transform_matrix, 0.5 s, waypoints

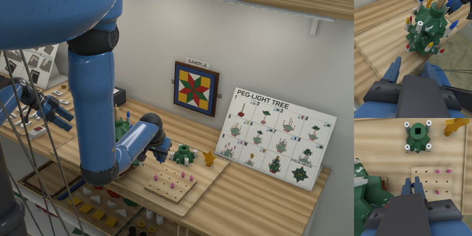R 475 -219 99, 41 -1 -91, -2 -100 0, 12. L 407 141 198, 36 -62 -69, -86 -50 0, 62. Base. Camera -604 -678 989, 80 30 -52, 37 -93 4
right matrix: 0.912 -0.022 0.411 0.475 -0.020 -1.000 -0.010 -0.219 0.411 0.001 -0.912 0.099; gripper: 0.012
left matrix: 0.350 -0.863 0.364 0.407 -0.600 -0.505 -0.620 0.141 0.719 -0.001 -0.695 0.198; gripper: 0.062
base: 0.000 0.000 0.000

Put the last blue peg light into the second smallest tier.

right matrix: 0.910 -0.082 0.406 0.513 -0.075 -0.997 -0.033 -0.140 0.407 0.000 -0.913 0.231; gripper: 0.000
left matrix: 0.351 -0.863 0.363 0.407 -0.600 -0.505 -0.620 0.141 0.719 -0.001 -0.695 0.198
